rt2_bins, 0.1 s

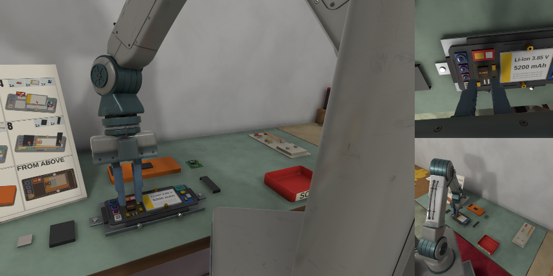R 223 376 45, -23 -13 -96, 48 -87 0, 19. Base. Camera -196 232 325, 94 1 -34, 3 -100 5

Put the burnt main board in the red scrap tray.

0 128 128 125 128 128 128 210 128 128 128
